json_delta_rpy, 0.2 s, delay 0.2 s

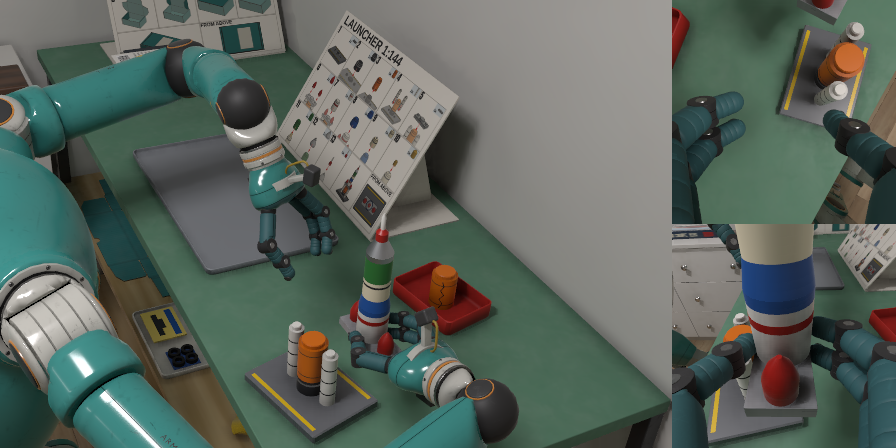R 478 -283 927, -6 97 -25, 100 6 0, 36, tips 0 -28 145, 12 26 147, -12 25 146. L 450 -118 950, 23 -44 -87, -89 -46 0, 59, tips 0 39 146, 12 -38 146, -12 -38 146. Base. Camera -54 -1101 1742, 41 73 -55, 89 -45 6

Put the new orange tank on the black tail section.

{"right": {"position": {"x": -16.3, "y": 16.2, "z": -4.7}, "rotation": {"roll": 0.0, "pitch": 0.0, "yaw": 3.5}, "grip": 0.17}, "left": {"position": {"x": 4.1, "y": 11.9, "z": 0.1}, "rotation": {"roll": -0.8, "pitch": -0.7, "yaw": 0.0}}}
